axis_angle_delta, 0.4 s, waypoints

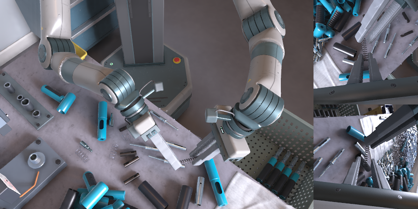R 786 78 114, 56 53 -64, 70 13 71, 30. L 782 140 119, 8 -44 -89, -99 -17 0, 13. Camera 1060 23 864, -52 2 -85, 6 100 -1

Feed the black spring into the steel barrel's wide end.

right position: 0.0 0.0 0.0; gripper: 0.9
left position: 0.0 0.0 0.0; gripper: 0.9
